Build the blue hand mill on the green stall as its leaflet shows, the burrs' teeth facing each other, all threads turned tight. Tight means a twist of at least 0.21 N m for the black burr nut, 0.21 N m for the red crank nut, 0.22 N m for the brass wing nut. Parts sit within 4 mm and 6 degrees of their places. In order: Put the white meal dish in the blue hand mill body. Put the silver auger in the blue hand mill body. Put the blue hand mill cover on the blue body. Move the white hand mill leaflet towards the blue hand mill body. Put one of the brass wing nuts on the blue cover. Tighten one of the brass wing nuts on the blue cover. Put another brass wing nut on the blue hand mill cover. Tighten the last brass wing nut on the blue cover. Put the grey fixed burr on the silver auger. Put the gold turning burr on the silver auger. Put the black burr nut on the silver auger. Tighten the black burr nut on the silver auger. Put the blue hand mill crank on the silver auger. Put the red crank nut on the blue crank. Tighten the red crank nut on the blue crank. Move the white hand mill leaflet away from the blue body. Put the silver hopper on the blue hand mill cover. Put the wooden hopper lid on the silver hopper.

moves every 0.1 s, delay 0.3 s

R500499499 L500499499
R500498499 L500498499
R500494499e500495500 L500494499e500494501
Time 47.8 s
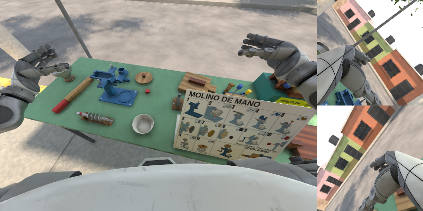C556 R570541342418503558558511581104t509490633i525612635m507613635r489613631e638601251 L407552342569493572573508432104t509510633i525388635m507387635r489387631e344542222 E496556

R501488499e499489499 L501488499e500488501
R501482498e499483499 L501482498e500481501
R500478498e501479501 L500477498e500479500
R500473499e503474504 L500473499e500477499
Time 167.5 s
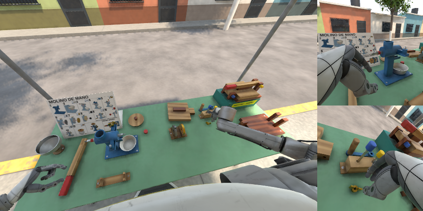C549 R604669370499600500547501588022t515532634i525570636m507570635r489544571e639593275 L383647275563572530506534406020t514475634i517424635m507453580r490457571e388600162 E488549

hold
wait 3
R497501499500494500500
R494503498500489500500
R494505497500486500500
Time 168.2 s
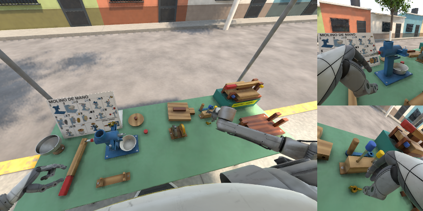C549 R604669370500600500547500588022t515532634i525570636m507570635r489544571e639593275 L383647275563572530506534406020t514475634i517424635m507453580r490457571e388600162 E488549

R493507497500485500500
R494510498500487500500
R496514499500491500500
R498516499
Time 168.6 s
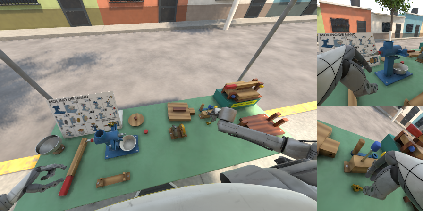C549 R602671369500600500532500595022t515532634i525570636m507570635r489544571e640591275 L383647275563572530506534406020t514475634i517424635m507453580r490457571e388600162 E488549

R500515499501499501500
R501514499
R500513499
R499508499
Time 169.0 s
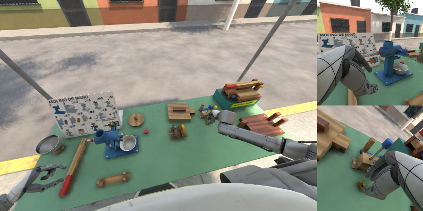C549 R600677369500600499521501598022t515532634i525570636m507570635r489544571e638594274 L383647275563572530506534406020t514475634i517424635m507453580r490457571e388600162 E488549

R500502499
hold
hold
hold
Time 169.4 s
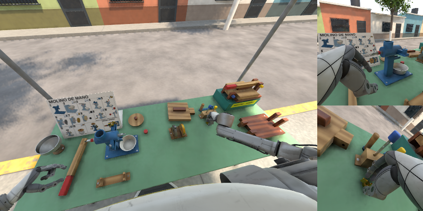C549 R600682369500600500521500598022t515532634i525570636m507570635r489544571e637597273 L383647275563572530506534406020t514475634i517424635m507453580r490457571e388600162 E488549

hold
Rt501504500i500496500m500497500
Rt501505500i500494500m500495500
Rt501505500i500494500
Rt501504500i500494500m500495500
Rt501504500i500494500m500495500
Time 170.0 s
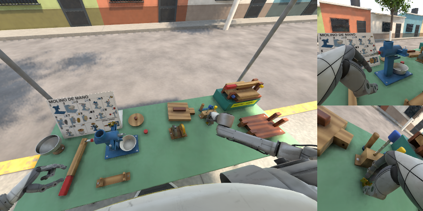C549 R600682369500600500521500598016t516535634i525567636m507567635r489544571e637597273 L383647275563572530506534406020t514475634i517424635m507453580r490457571e388600162 E488549

Rt501504500i500494500m500495500
Rt501504500i500493499m500495500
Rt501504500m500499500
Rt500501500i500498500m500499500
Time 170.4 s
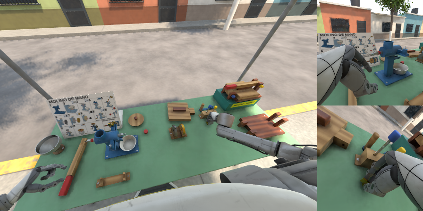C549 R600681369500600500521500598004t517540634i526559636m507561635r489544571e637597273 L383647275563572530506534406020t514475634i517424635m507453580r490457571e388600162 E488549

Rt500505498i499497499m500498499r500500499
Rt501507497i499496498m500496498r500500497
Rt501507497
Rt501508498i499495498m499496498r500500497
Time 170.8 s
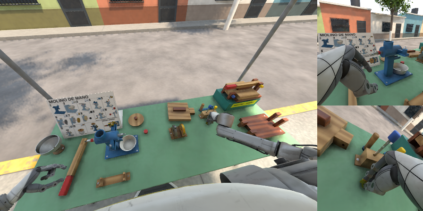C549 R600681369500600500521500598002t517541635i526557636m507560636r489544571e637597273 L383647275563572530506534406020t514475634i517424635m507453580r490457571e388600162 E488549

Rt501508498i499496499r500500497
Rt501508498r500500497
Rt501507498r500500497
hold
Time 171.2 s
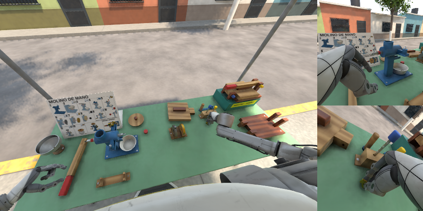C549 R600682369500600500521500598001t517541634i526557636m506559635r489544567e637597273 L383647275563572530506534406020t514475634i517424635m507453580r490457571e388600162 E488549

Rt501507498r500501498
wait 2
Rt501508498r500501498
hold
R500494499
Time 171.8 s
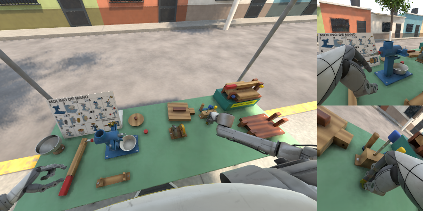C549 R600681369500600500521500598000t517541634i526557636m506559635r489545563e637597273 L383647275563572530506534406020t514475634i517424635m507453580r490457571e388600162 E488549

R500483499e507486504
R493476499
R480474499500499500500
R465477498500497500500
R454481498499495500500
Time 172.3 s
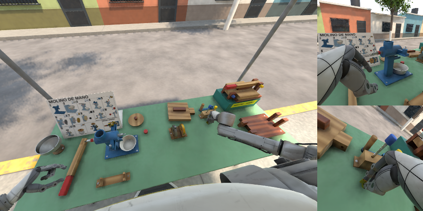C549 R599676369500600500521500598000t517541634i526557636m506559635r489545561e639593274 L383647275563572530506534406020t514475634i517424635m507453580r490457571e388600162 E488549

R449485498499493500500t500507497i498495498
R448486498500491500500t500507497e487510519
R447486497500489500500t500507498e487508521
R448485497500487500500t500508498
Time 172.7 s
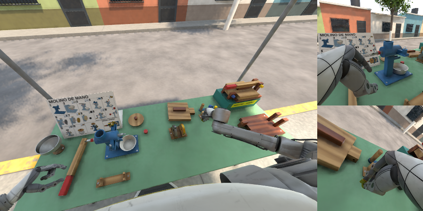C549 R582668368500600500515500599000t517541634i526557636m506559635r489545561e636595279 L383647275563572530506534406020t514475634i517424635m507453580r490457571e388600162 E488549

R448485497500485500500t500508498m500497499
R448485497500484501500t500508498
R448486497499482501500t500508498
R448486498499480501500t500508498e484499528
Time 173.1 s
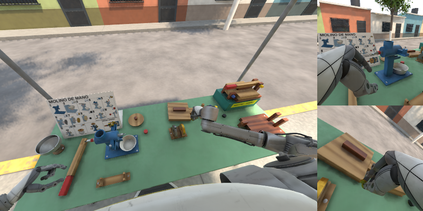C549 R559662367501600500497500600000t517541634i525556636m506559635r489545561e630599288 L383647275563572530506534406020t514475634i517424635m507453580r490457571e388600162 E488549

R449486498500478500500t500508498e483496530
R449485498500477501500t500508497e482496530
R448485497500475501500t500508497e481494531
R448485497500474501500t499507497
